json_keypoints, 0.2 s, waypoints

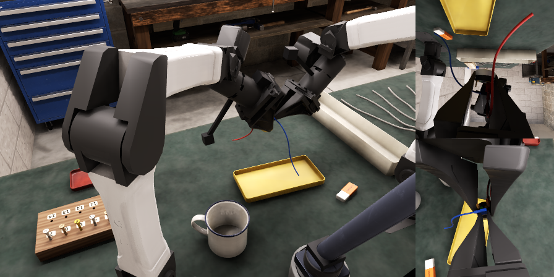R 295 -70 977, -9 75 -66, 96 23 13, 8. L 292 -47 959, -2 -78 -62, 98 -13 13, 29. Camera -207 270 1365, 75 -26 -61, -36 -93 -4
{"right": {"points": [305.7, -159.8, 1056.5, 281.8, -73.6, 975.4, 309.0, -67.1, 979.2]}, "left": {"points": [295.1, 46.3, 1034.0, 316.3, -50.6, 962.3, 268.5, -44.3, 956.1]}}

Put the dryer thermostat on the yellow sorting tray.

{"right": {"points": [306.8, -159.8, 1054.8, 286.2, -72.7, 974.3, 305.5, -68.3, 976.6]}, "left": {"points": [294.1, 45.4, 1033.7, 312.3, -49.8, 960.3, 274.2, -44.8, 954.7]}}
